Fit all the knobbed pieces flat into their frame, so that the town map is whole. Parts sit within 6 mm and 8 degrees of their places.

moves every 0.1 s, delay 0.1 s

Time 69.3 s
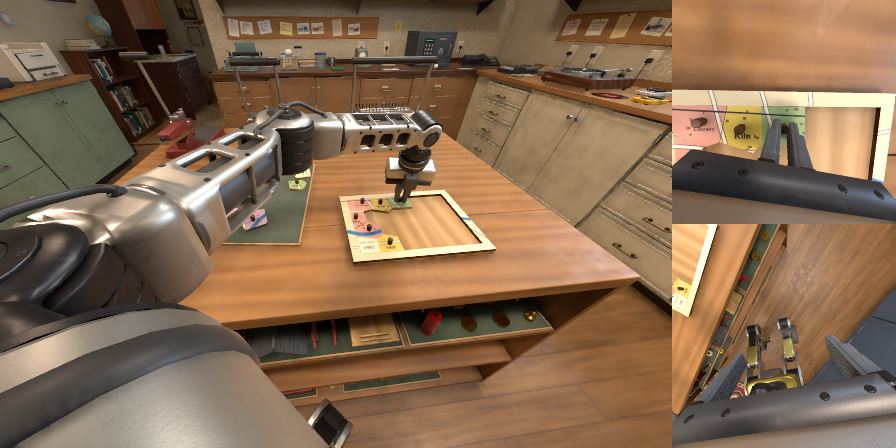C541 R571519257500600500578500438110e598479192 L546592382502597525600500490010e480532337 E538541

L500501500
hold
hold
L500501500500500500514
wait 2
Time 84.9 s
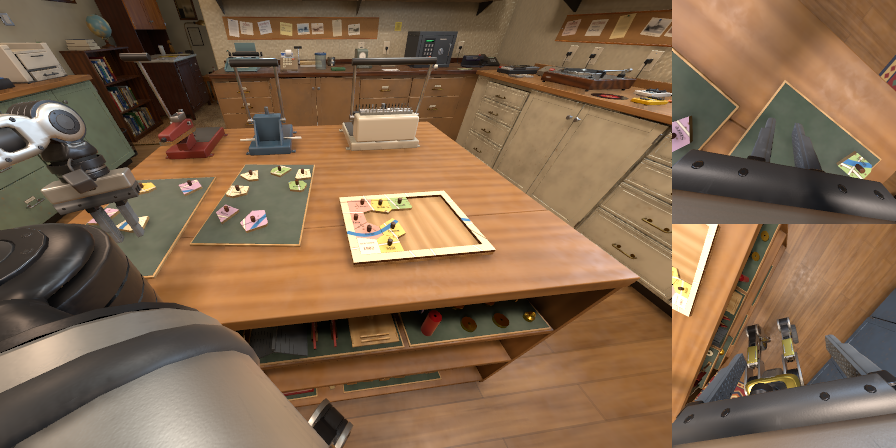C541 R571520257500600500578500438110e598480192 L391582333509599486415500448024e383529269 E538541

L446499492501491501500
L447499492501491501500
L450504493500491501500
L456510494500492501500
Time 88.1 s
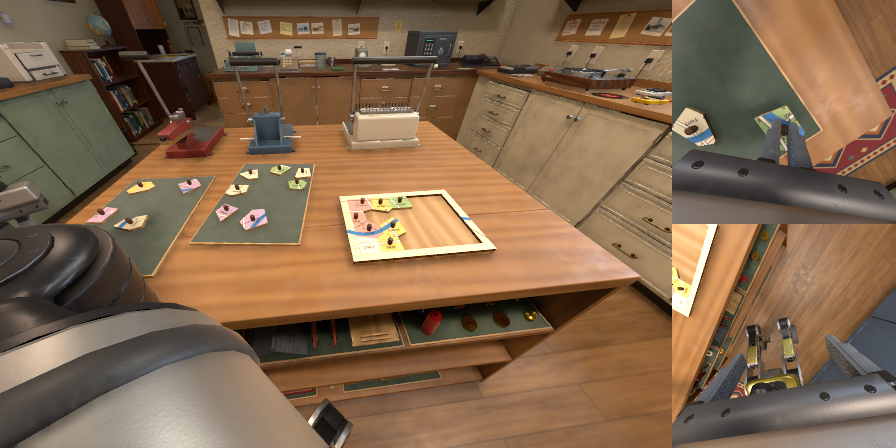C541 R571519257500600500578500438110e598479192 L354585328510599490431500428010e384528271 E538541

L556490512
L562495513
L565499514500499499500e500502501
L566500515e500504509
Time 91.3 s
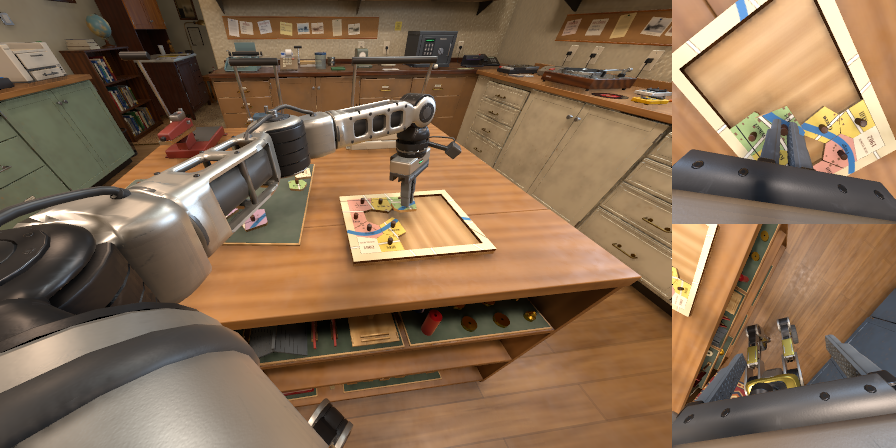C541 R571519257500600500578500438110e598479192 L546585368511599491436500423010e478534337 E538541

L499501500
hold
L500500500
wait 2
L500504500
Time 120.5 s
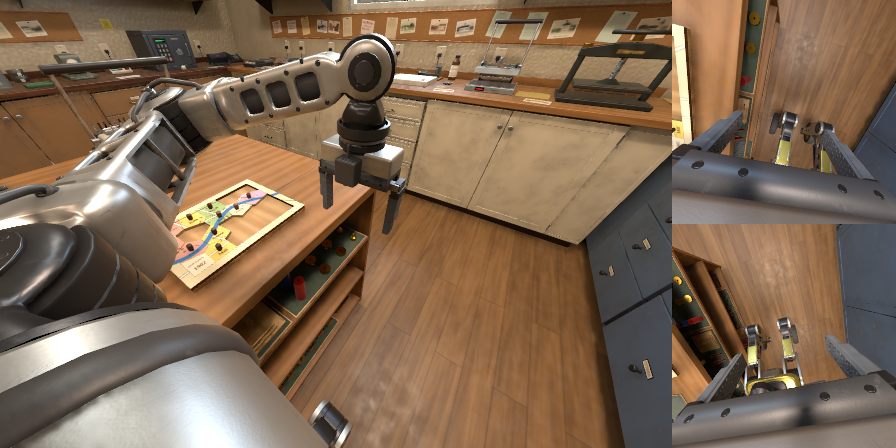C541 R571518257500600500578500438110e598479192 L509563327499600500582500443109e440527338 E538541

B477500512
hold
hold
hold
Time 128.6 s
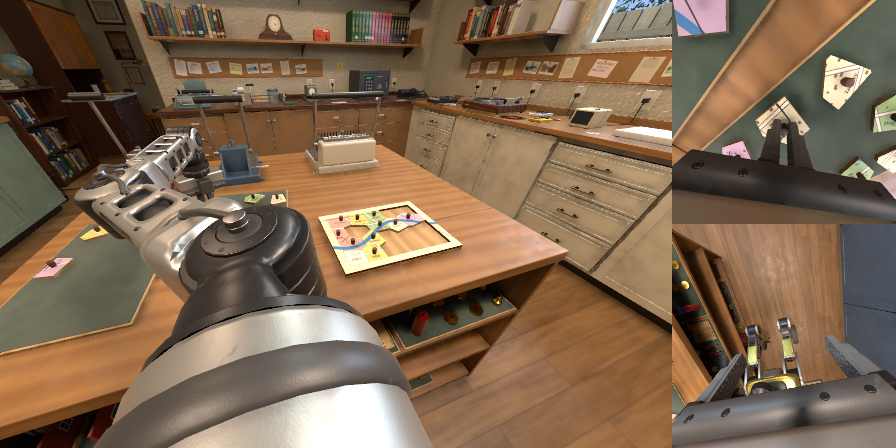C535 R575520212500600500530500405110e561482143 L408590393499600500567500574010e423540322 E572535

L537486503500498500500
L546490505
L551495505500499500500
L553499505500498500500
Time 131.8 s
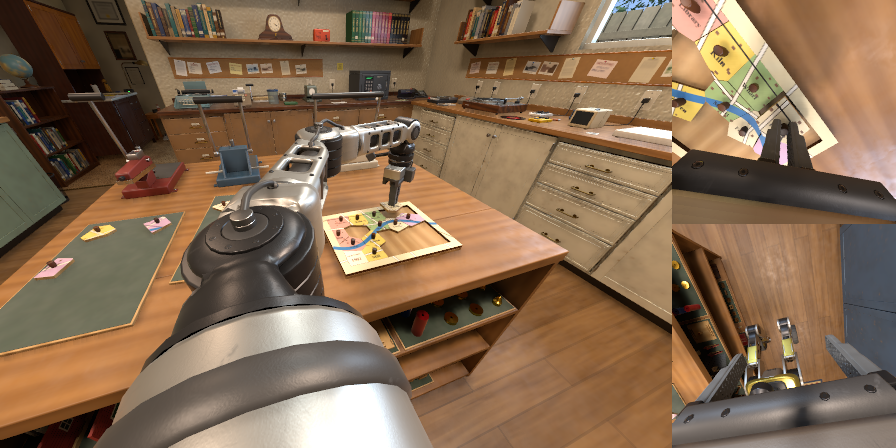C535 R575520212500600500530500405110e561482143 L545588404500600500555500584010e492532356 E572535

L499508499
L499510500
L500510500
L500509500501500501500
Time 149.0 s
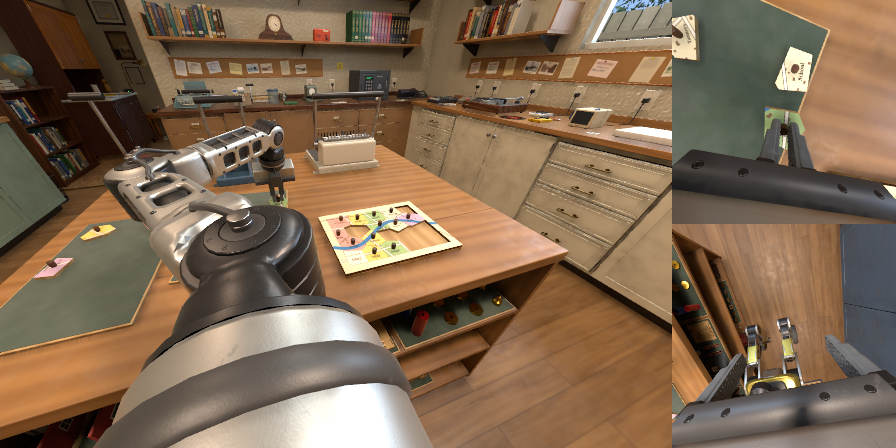C535 R575520212500600500530500405110e561482143 L456585408492597525595500531011e428539330 E572535

L549495481
L551498481
L552500481e516500516
L552501481e518502517
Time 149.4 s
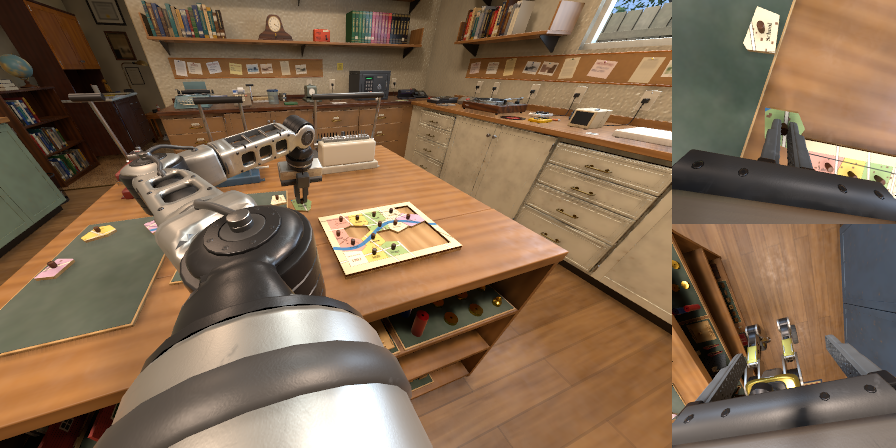C535 R575521212500600500530500405110e561482143 L477583400492597525595500531010e432537334 E572535

L551500480
L551500480
L551500481
L552500481
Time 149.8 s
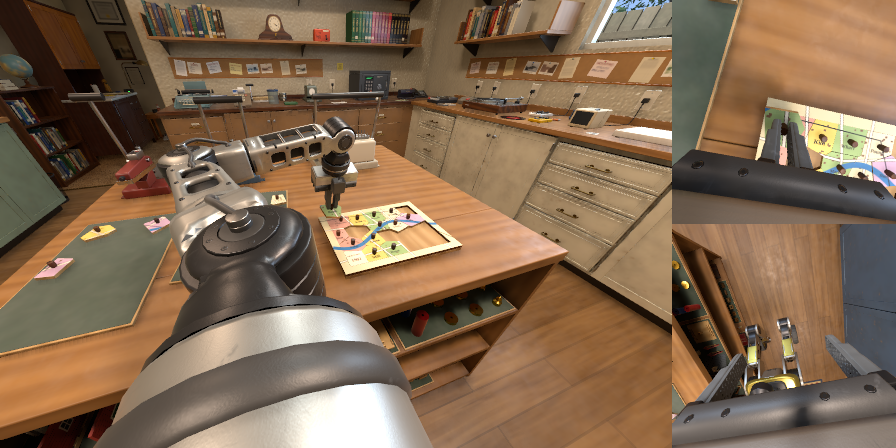C535 R575521212500600500530500405110e561482143 L500583391492597525595500531010e441536342 E572535

L552500480500501500500
L550500480
L545502483
L539504486
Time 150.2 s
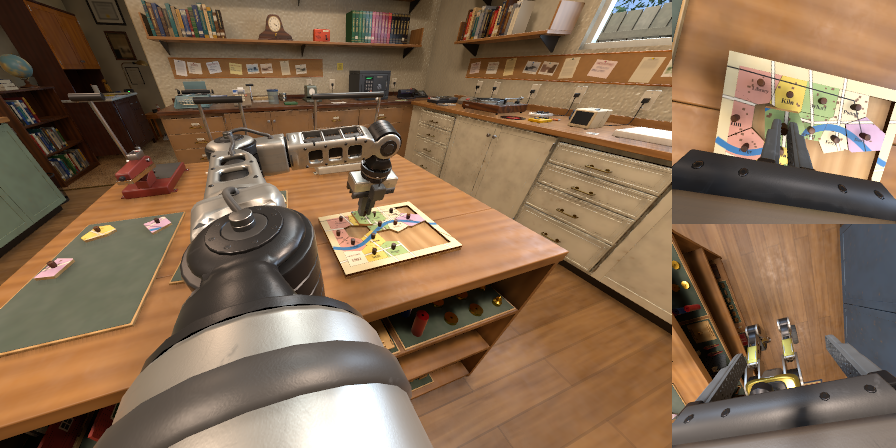C535 R575521212500600500530500405110e561482143 L522583382492596525595501530010e457534351 E572535

L530505489
L521506492
L512506495
L506506498
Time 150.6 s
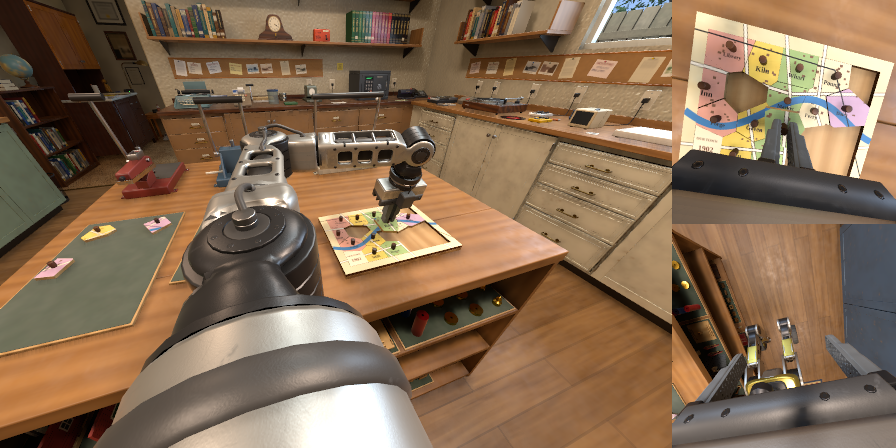C535 R575521212500600500530500405110e561482143 L536585377492597525595501530010e469533354 E572535

L502505499
L500503500
hold
L499501500
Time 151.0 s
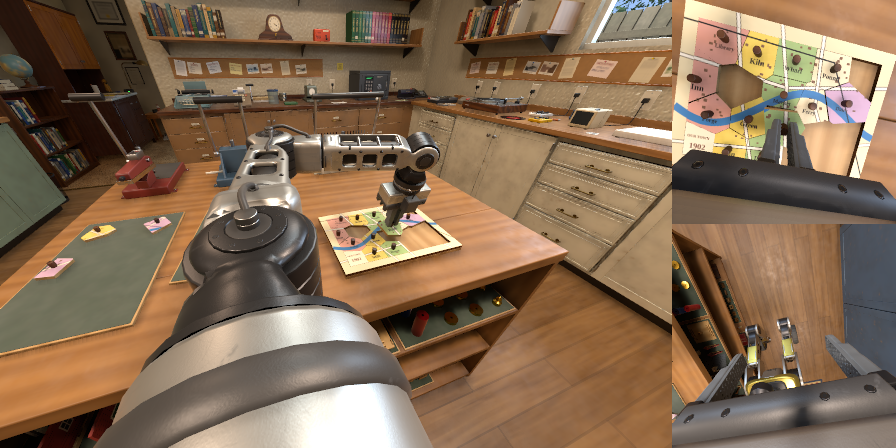C535 R575521212500600500530500405110e561482143 L538587376492597525595500530010e470534355 E572535

hold
L500500500
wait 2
L500500500499501499500
L500499500496501498500
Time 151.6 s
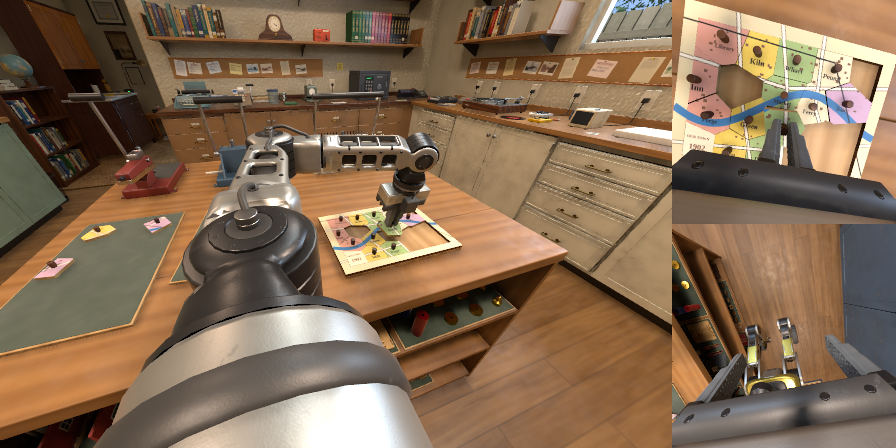C535 R575521212500600500530500405110e561482143 L538587376492597525595500530010e470534355 E572535

L500499500492502497500
L500499501488504496500
L500499501488504496500
L500500500490503497500
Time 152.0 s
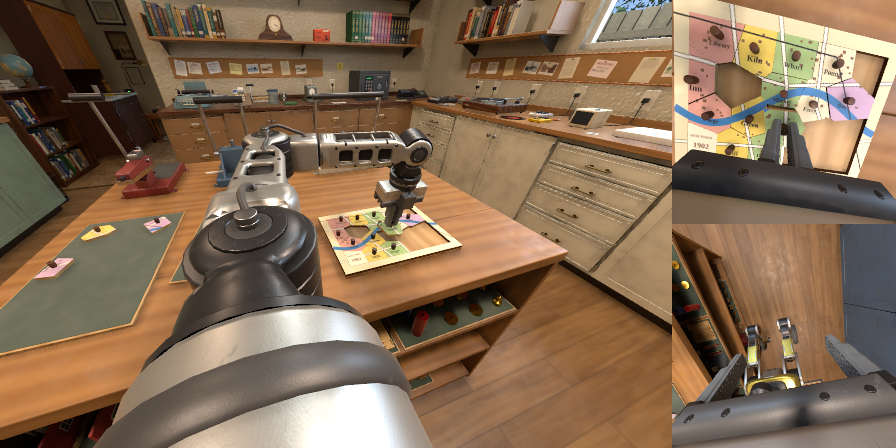C535 R575521212500600500530500405110e561482143 L538587376497599514596500526010e469534354 E572535

L500500500494502498500
L500500500497501499500
hold
hold
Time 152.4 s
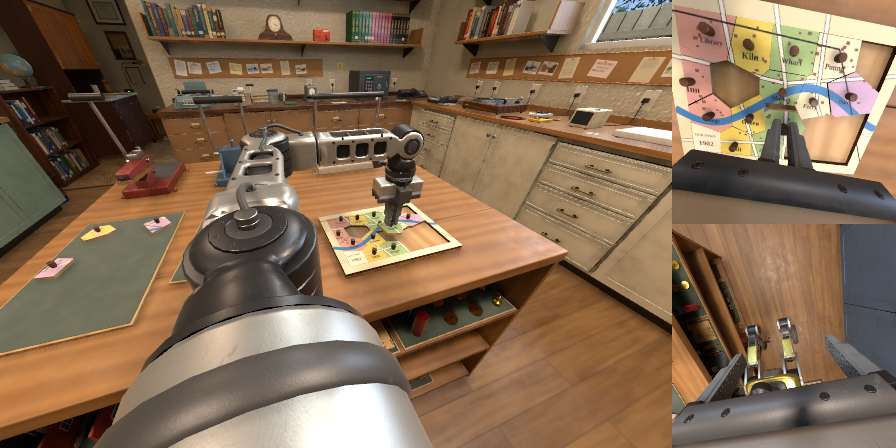C535 R575521212500600500530500405110e561482143 L538587376500600503597499523010e468533354 E572535

hold
L500504500499500500500
L499509500
L499511500499500500500
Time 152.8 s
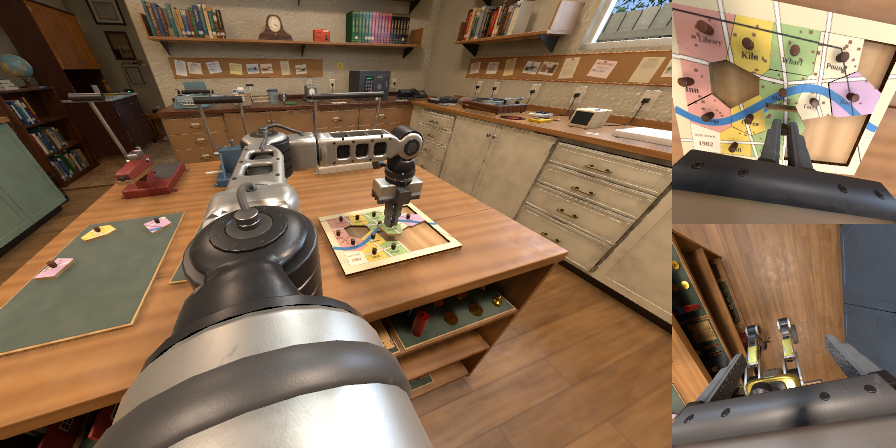C535 R575521212500600500530500405110e561482143 L538588376500600502597499523010e468534354 E572535

L500510500
L500508500
L500507500
L500506500
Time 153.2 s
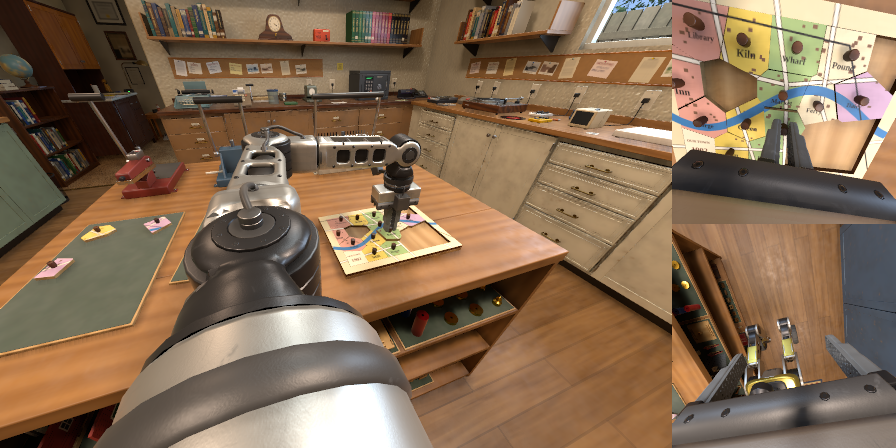C535 R575521212500600500530500405110e561482143 L538592376500600502597499523010e468534354 E572535

L501504500
L500503500
L500502500
hold
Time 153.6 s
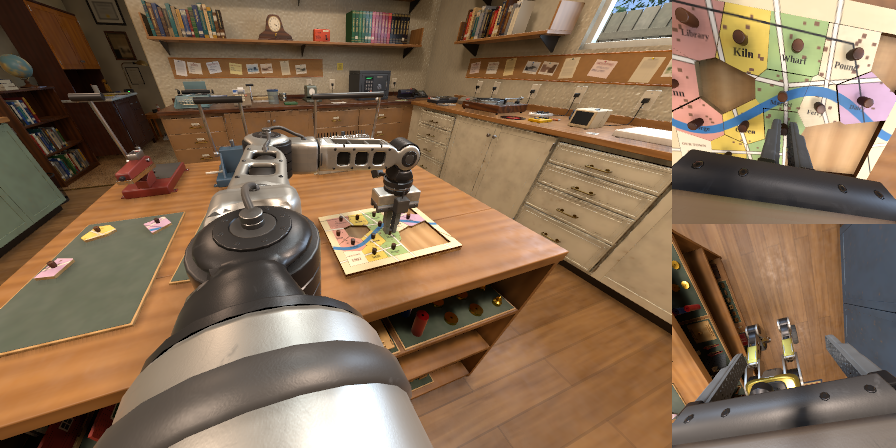C535 R575521212500600500530500405110e561482143 L538594376500600502597499523010e469534354 E572535

hold
L500501500500500500514
hold
hold
hold
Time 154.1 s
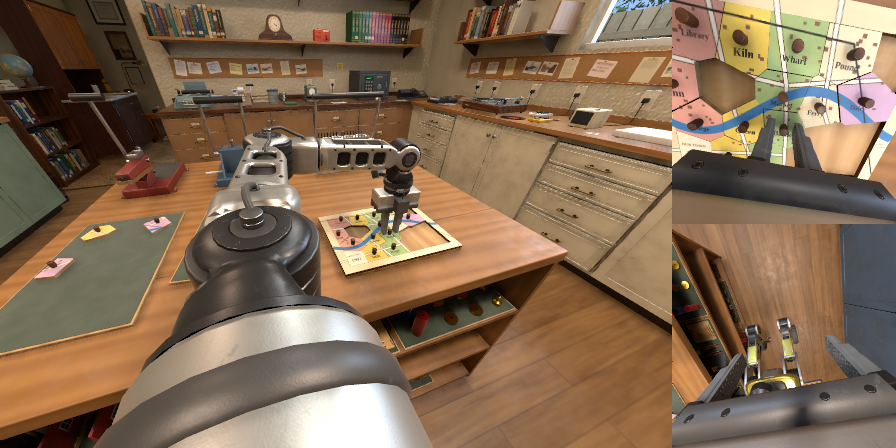C535 R575521212500600500530500405110e561482143 L538594376500600502597499523024e469534354 E572535

L500497500
L500493500
L498488501
L496484502
L490482506501498500500
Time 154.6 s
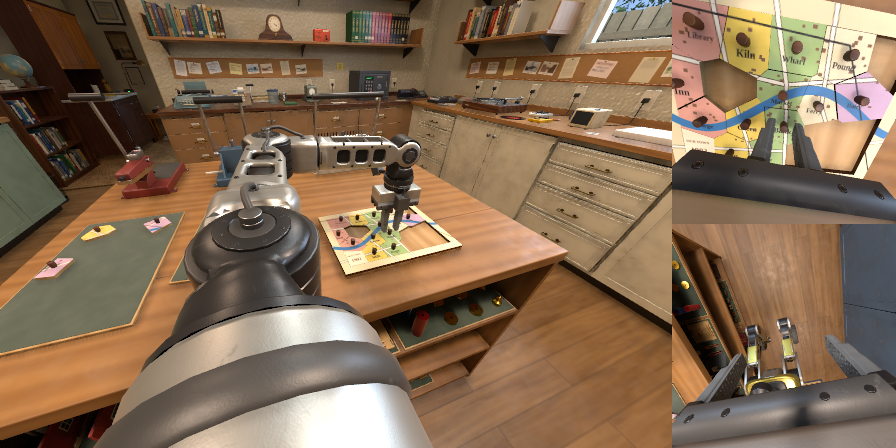C535 R575521212500600500530500405110e561482143 L537591376500600502597499523024e468534354 E572535

L482484511502496501500
L473488517503495501500
L464493522504493501500
Re500500501 L457497526505491502500e474505490
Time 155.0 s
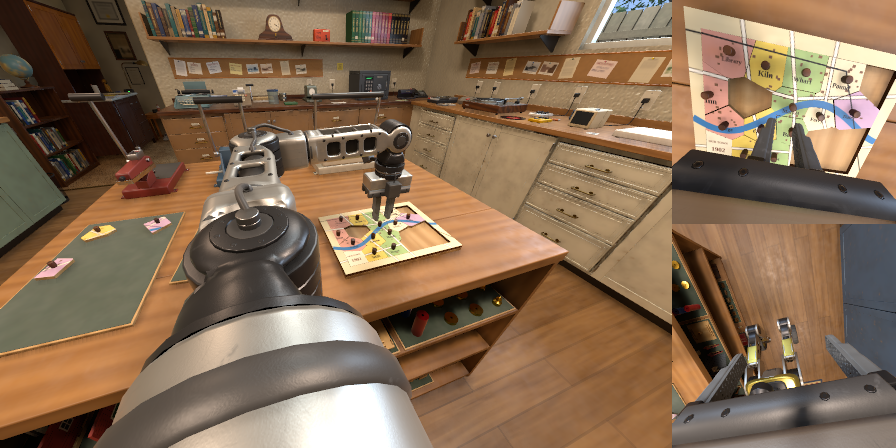C535 R575521212500600500530500405110e561482143 L530585381499600504596499528024e463533353 E572535

L454499527505491502500e475507489
L454500527505491502500
L454500527505491503500
L454500527505491503500
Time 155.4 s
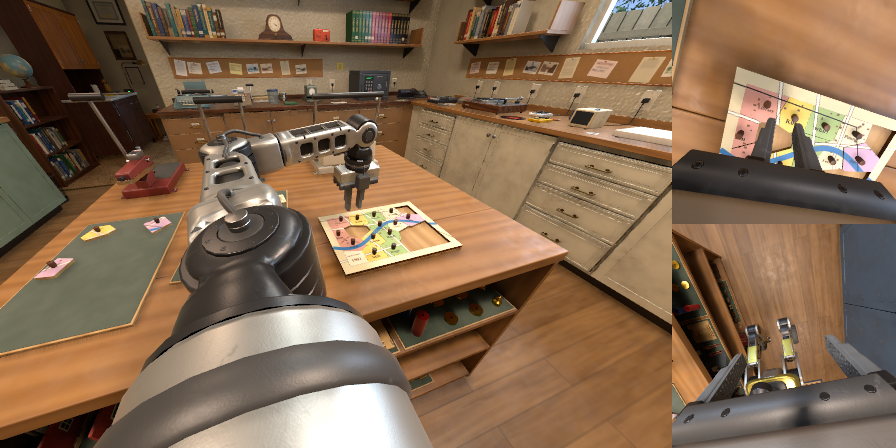C535 R575521212500600500530500405110e561482143 L510584393496599512591499541024e451535348 E572535

L454500528505491503500
L453500528505491503500
L453500527505491504500
L454499527505491504500e493501495
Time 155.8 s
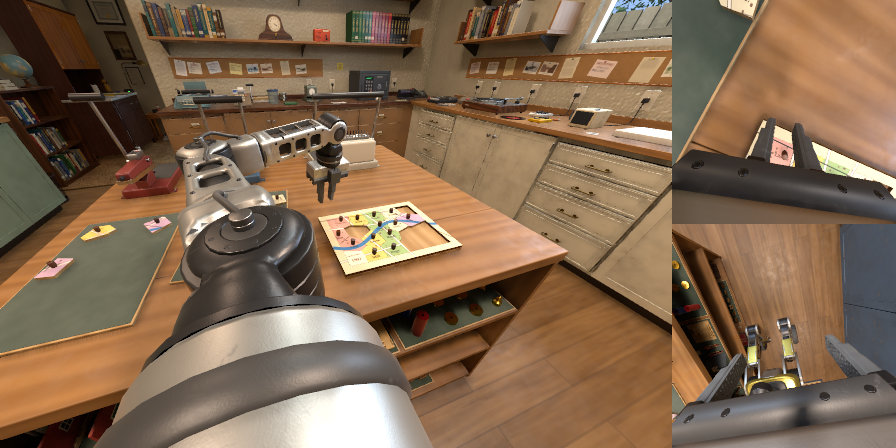C535 R575521212500600500530500405110e561482143 L489584405490598518585500553024e445535344 E572535

L454499527504492503500e496503497
L453500526504492503500
L453500526505491504500
L456501525504491504500
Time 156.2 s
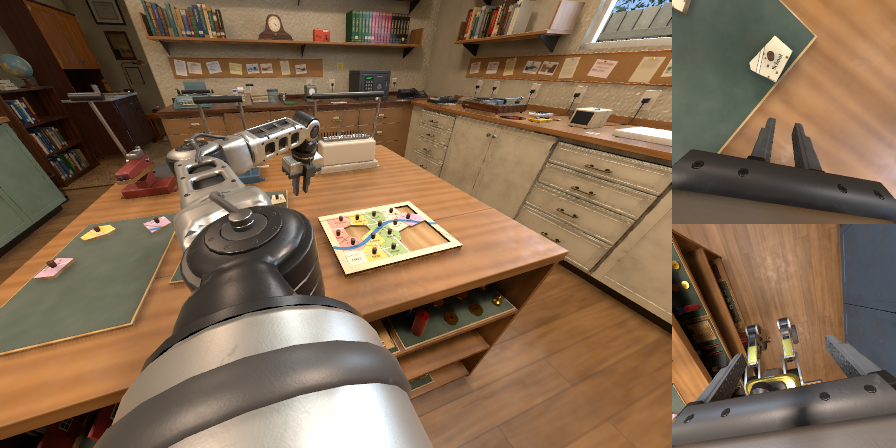C535 R575520212500600500530500405110e561482143 L469583417482596522577500564024e442535343 E572535

L462505523503492504500
L470508518503494503500
L479507513503496502500
L486506509502497502500
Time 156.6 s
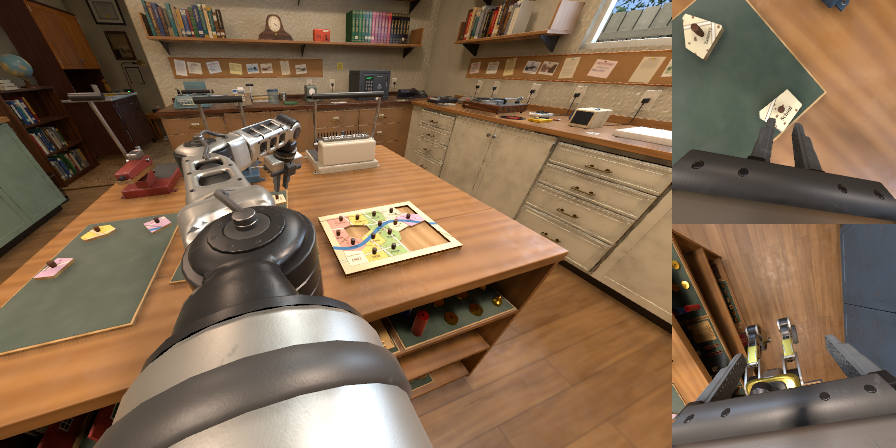C535 R575520212500600500530500405110e561482143 L451585427474594524569500572024e445535344 E572535

L492505505
L497504502
hold
L500501500
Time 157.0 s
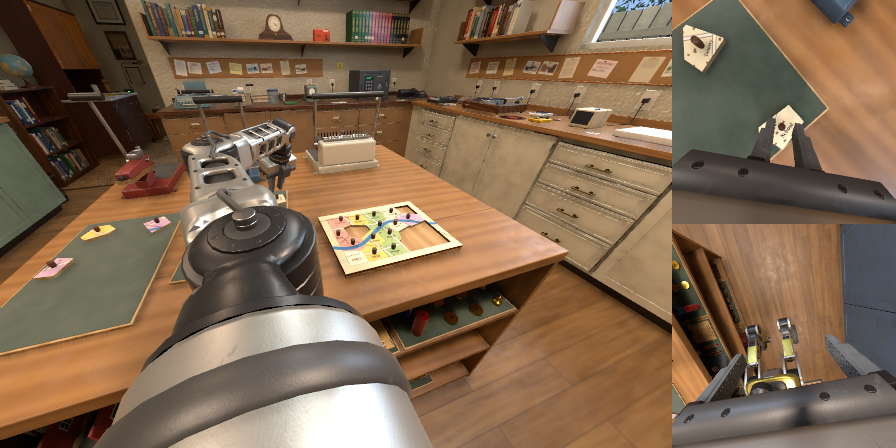C535 R575520212500600500530500405110e561482143 L447588429472593525567500574024e447535345 E572535

hold
hold
hold
L501506500
L501511499
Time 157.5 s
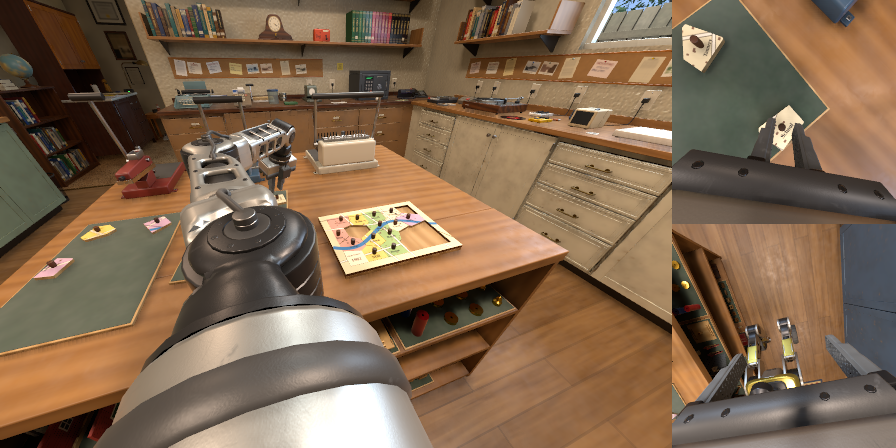C535 R575520212500600500530500405110e561482143 L447588430472593525567500574024e447535345 E572535

L501513499
L500513499
L501510500
L501506500
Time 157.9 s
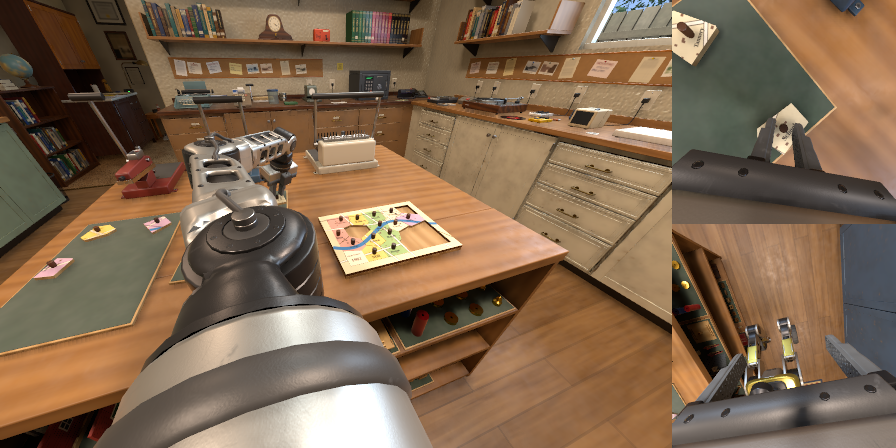C535 R575520212500600500530500405110e561482143 L447594429472593525567500574024e447535345 E572535

hold
hold
L500500500500500500476
hold
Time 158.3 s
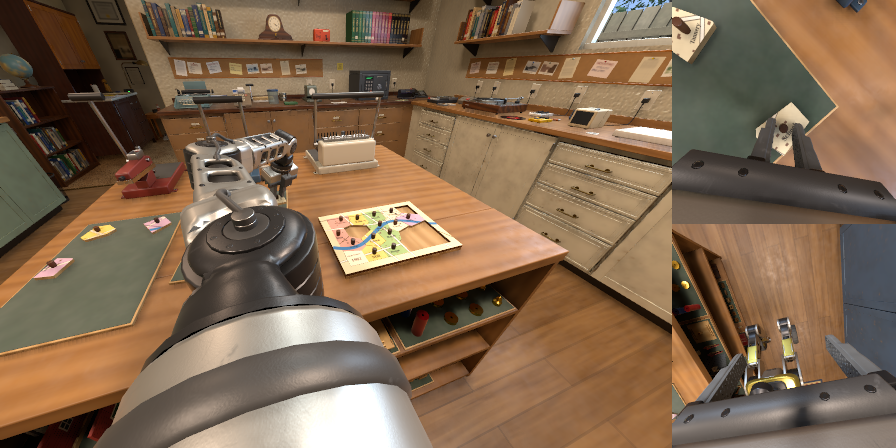C535 R575520212500600500530500405110e561482143 L448595429472593525567500574023e447536346 E572535

hold
hold
hold
L499496500
L500492500
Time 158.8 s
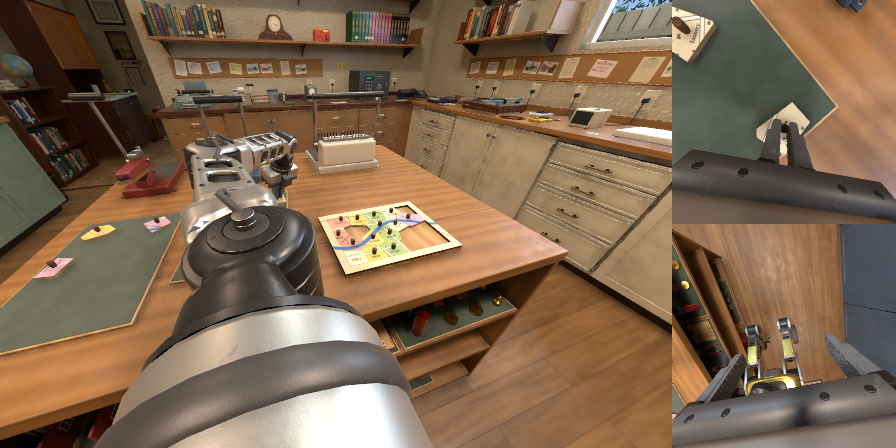C535 R575520212500600500530500405110e561482143 L448595429472593525567500574010e447536346 E572535

L502486499
L505482497501502500500
L512481493501506500500e490502494
L520483489500509500500e489502493
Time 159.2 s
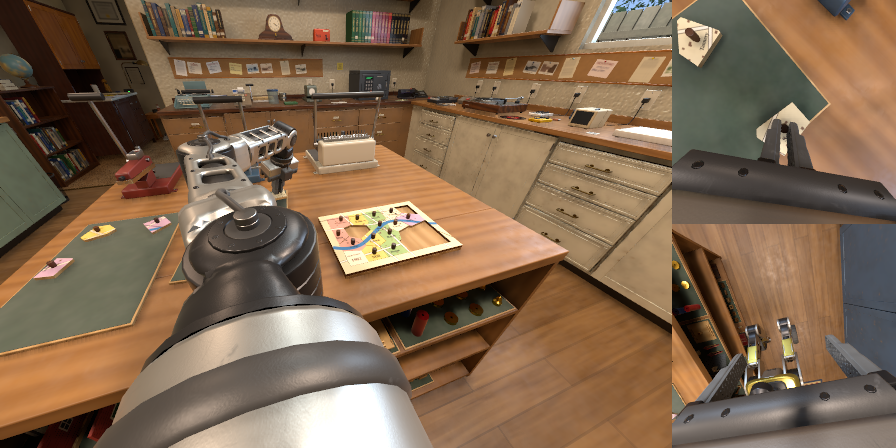C535 R575520212500600500530500405110e561482143 L449588428473593526569500573010e445535345 E572535

L529487484499513500500
L535490480500516500500
L538495478500517500500
L540499477499517500500
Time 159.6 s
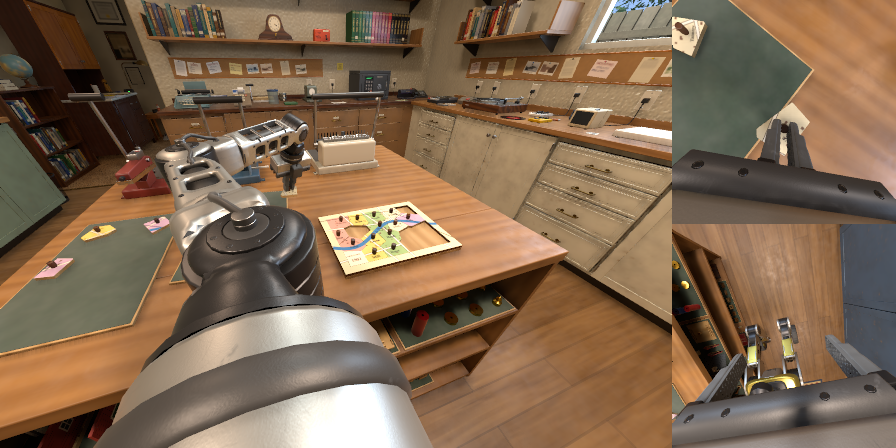C535 R575521212500600500530500405110e561482143 L463583421479592532583500556010e440535341 E572535

L541501477499518500500
L541500477500518500500
L541500477500518499500e499502499
L541500477499518499500e501503501
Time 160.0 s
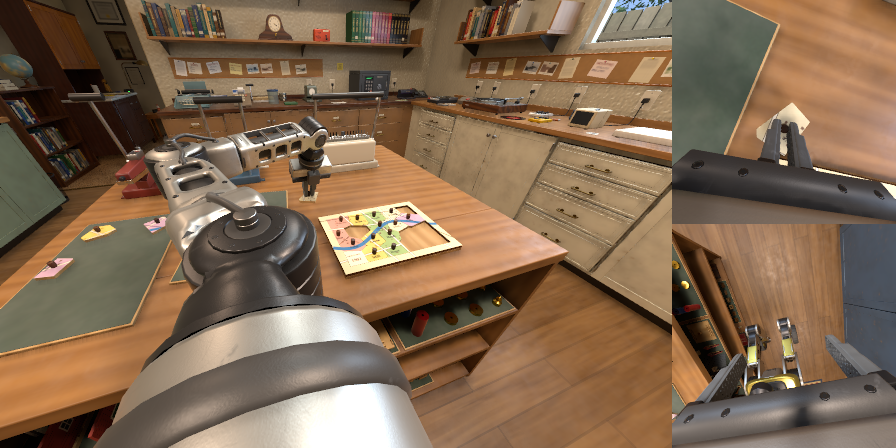C535 R575521212500600500530500405110e561482143 L481583410488592536595500532010e437535339 E572535

L541501476499519500500e503504502
L541500476500518500500
L541500477500518500500
L541501476499518500500
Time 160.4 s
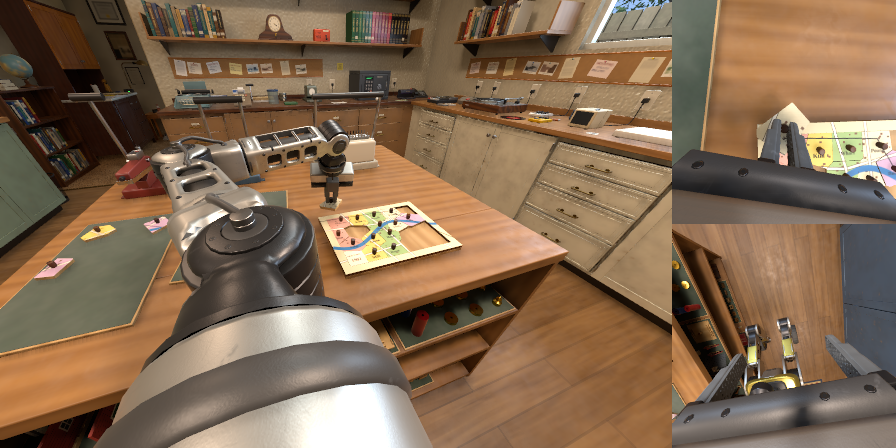C535 R575520212500600500530500405110e561482143 L499583400498593538600500504010e438536340 E572535

L541500476499518500500
L541499476500518499500
L541500476500518499500
L540501476500518500500
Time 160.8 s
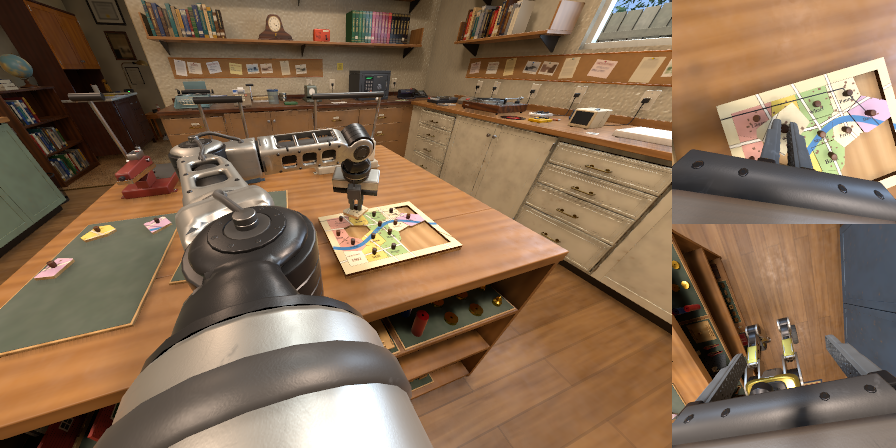C535 R575521212500600500530500405110e561482143 L517583389509593537597500477010e443535343 E572535

L540500476500518500500
L541500475500518500500
L541500475500518500500
L540500476500518500500
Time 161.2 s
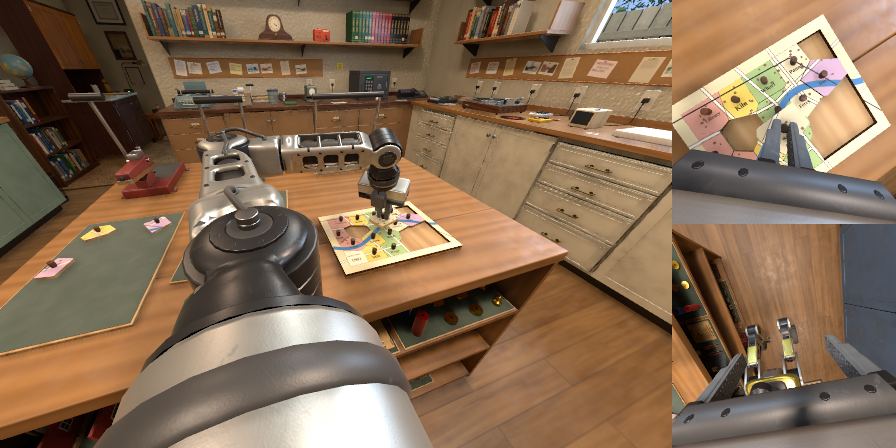C535 R575520212500600500530500405110e561482143 L535583378518593533587500451010e452534348 E572535

L536502478499516499500
L530504481499514499500
L523505486500511500500
L516505490500507500500
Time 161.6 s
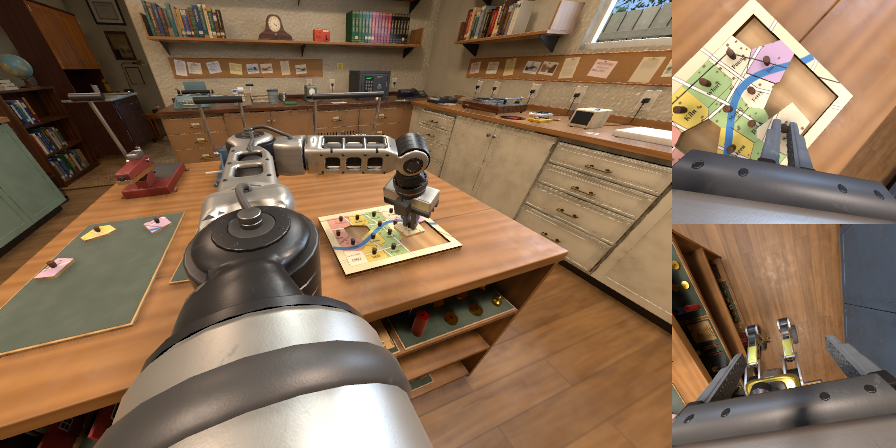C535 R575521212500600500530500405110e561482143 L550584368526593527573500432010e463533353 E572535

L509506494500504500500
L505506497
L502505499500501500500
L500503500
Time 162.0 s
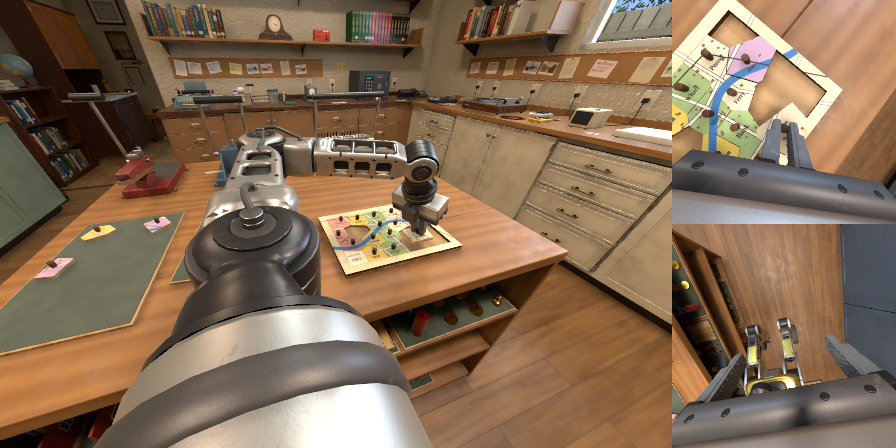C535 R575520212500600500530500405110e561482143 L554587366527593526569500428010e467534354 E572535

hold
hold
L500500500
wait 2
L500504500
L500509500
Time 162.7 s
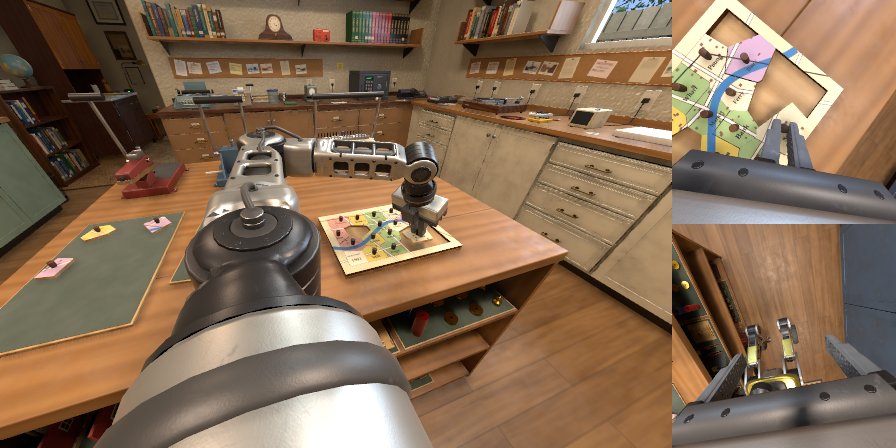C535 R575521212500600500530500405110e561482143 L554587366527593526569500427010e467534354 E572535

L500510500
L499510500
L500509500
L500507500
